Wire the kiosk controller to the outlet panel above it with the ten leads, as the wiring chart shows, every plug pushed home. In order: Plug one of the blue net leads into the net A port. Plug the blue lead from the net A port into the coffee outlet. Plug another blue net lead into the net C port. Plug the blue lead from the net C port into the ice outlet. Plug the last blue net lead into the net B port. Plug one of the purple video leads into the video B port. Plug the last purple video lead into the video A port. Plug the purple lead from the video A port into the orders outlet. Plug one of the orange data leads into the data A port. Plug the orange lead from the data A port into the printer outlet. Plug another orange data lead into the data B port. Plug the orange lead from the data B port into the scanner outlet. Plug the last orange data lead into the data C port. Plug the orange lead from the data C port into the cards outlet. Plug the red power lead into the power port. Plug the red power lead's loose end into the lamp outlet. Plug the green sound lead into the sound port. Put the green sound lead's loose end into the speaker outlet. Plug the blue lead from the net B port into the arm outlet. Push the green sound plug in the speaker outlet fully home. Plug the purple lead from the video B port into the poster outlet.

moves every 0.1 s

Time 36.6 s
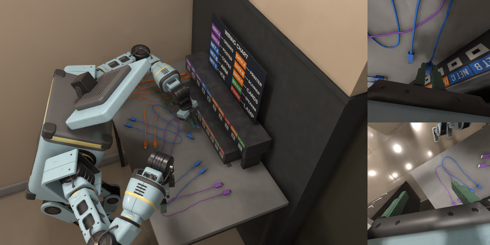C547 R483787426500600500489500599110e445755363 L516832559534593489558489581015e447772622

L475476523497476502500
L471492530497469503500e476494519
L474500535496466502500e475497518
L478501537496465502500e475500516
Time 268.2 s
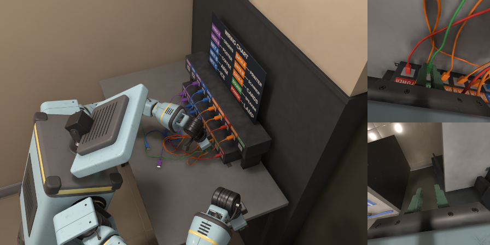C547 R552789402532594513462500593030e492756333 L534836522537592515462500593011e446787551

L505502504
L506501502e504495497
L507500502
L508499503
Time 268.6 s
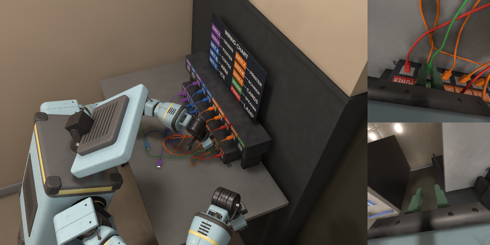C547 R552789402532594513462500593030e492756333 L537836523536592515462500592011e448785549

L509500505
L510500505
L510500504500500500500
L509500504
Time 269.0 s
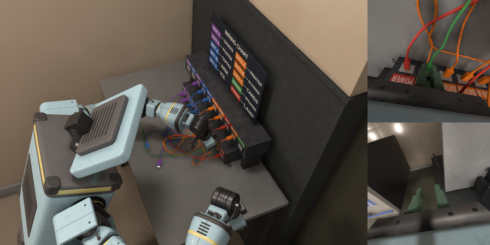C547 R552788402532594513462500593030e492756333 L539836524535593515462500592011e450785547

hold
hold
L501500501
L498500500
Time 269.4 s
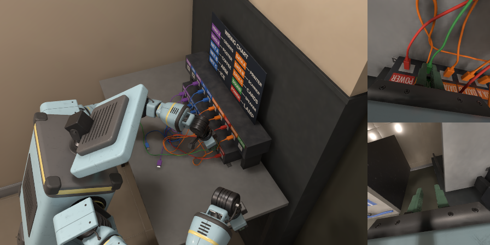C547 R552789402532594513462500593030e492756333 L540836524536592515462500592011e450785547

L497500499
hold
hold
L497500499500500500515
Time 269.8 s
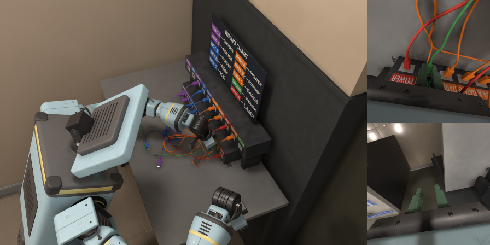C547 R552789402531594513462500593030e492756333 L540836524536592515462500592011e449785547

L497500499500500501514
L497500499500500501500
hold
L500499500
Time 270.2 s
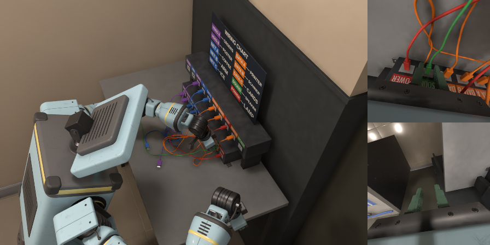C547 R552789402532594513462500593030e492756333 L539836524536592515462500592025e449785548

L500489500
L498476499
L492463497
L486455494
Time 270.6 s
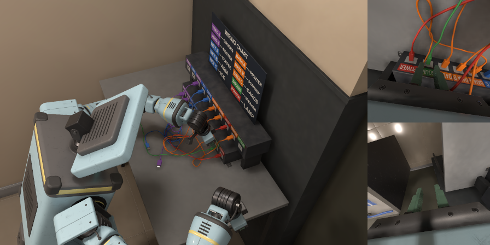C547 R552789402532594513462500593030e492756333 L536824523536592515462500592025e449781549

L483452493e495476511
L481452495e494476511
L480456506e491479514
L478462520499500501500e486482519
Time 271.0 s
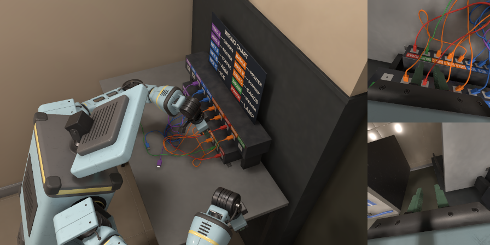C547 R552789402531594513462500593030e492756333 L528804523536592515462500592025e446772555

L478472535499500502500e479488524
L480480544499500502500e476491525
L482485547499499502500
L483484547499499502500
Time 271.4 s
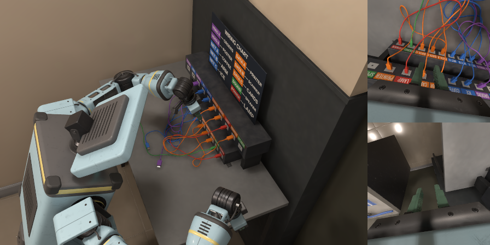C547 R552789402532594513462500592030e492756333 L520795542534593514461500592025e436767565

L485484547
L488485545500500502500
L492489536
L495493524499500501500
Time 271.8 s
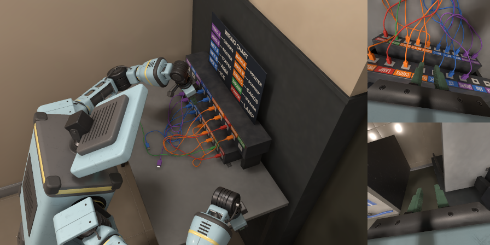C547 R552789402532594513462500593030e492756333 L515789559532594513462500592025e428765571

L498497512
hold
L500499500
hold
L500500500
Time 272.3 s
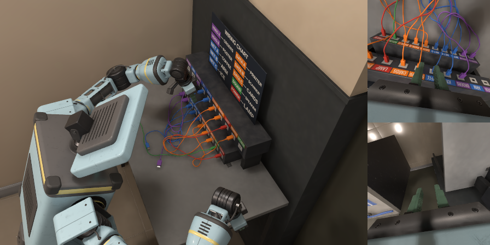C547 R552789402532594513462500593030e492756333 L515789561532594513461501592025e428765572

B500502500
B500506500
B500511500
B500516500
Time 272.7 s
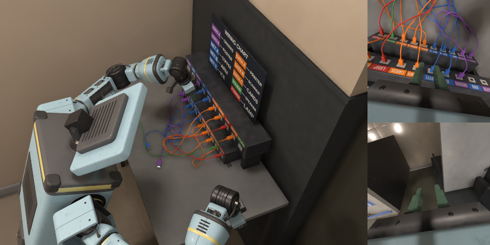C547 R551789405531594513462500592030e491756335 L513789564531594513461500592025e427765574

B500520499
B500523499
B500526500
B500530500
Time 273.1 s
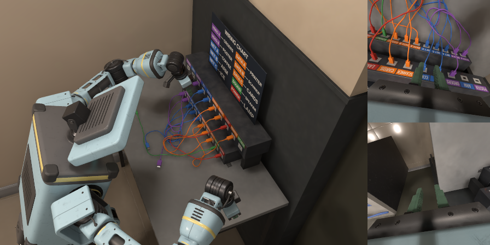C547 R547789414532594513462500593030e487756344 L510789574531594513461500592025e423765583

B500532499
B500534499
B500536499
B500537499
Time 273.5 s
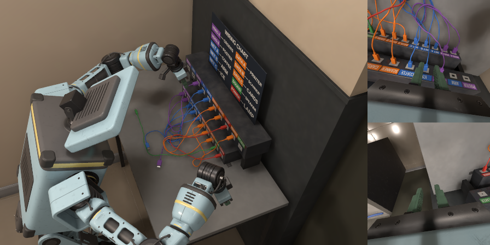C547 R541789428532594513462500593030e481756358 L504789587532594513462500592025e418765597

B500537499
B500537500
B500537500
B500536499
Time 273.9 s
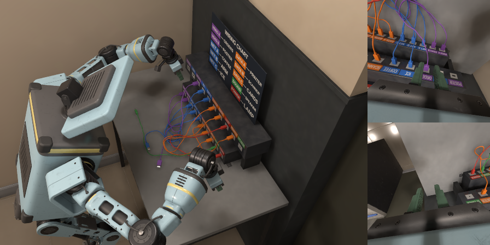C547 R535789443532594512463500593030e475756373 L498789603532594513462500592025e412765612

B500534499
B500532499
B500529499
B500526500
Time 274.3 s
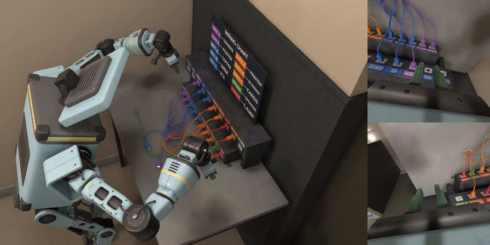C547 R529789455532594512463500593030e469756385 L493789615532594512462501593025e407765625

B500522500
B500519500
B500515499
B500510500
